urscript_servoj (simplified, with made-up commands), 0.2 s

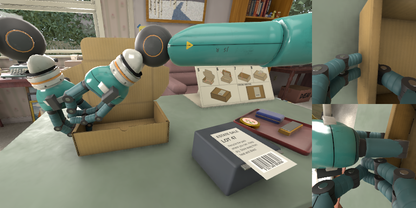R joints 78 43 -65 101 -108 37 -28, 508 87 107, 22 76 -61, 25 -65 -72, 0, tips 0 -3 144, 12 4 146, -12 4 145. L joints 90 51 -79 92 -102 60 -28, 558 92 38, 19 -22 -96, -4 -98 22, 5, tips 0 12 144, 12 -10 145, -12 -10 145. Torso joints 437. Base. Camera 193 -24 250, 89 -24 -39, -26 -97 0
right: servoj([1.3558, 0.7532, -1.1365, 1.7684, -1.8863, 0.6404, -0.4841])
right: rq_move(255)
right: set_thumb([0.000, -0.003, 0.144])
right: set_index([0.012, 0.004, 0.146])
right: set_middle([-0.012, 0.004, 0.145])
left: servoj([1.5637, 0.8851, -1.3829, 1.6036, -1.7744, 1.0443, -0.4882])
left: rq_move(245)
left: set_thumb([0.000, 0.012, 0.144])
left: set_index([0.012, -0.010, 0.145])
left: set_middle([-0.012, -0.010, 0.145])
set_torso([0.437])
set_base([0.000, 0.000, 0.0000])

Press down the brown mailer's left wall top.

right: servoj([1.3555, 0.7523, -1.1367, 1.7660, -1.8852, 0.6393, -0.4861])
right: set_thumb([0.000, -0.002, 0.144])
right: set_index([0.012, 0.002, 0.146])
right: set_middle([-0.012, 0.003, 0.146])
left: servoj([1.5596, 0.8829, -1.3850, 1.5995, -1.7741, 1.0416, -0.4918])
left: rq_move(254)
left: set_thumb([0.000, 0.000, 0.138])
left: set_index([0.012, -0.004, 0.143])
left: set_middle([-0.012, -0.004, 0.142])
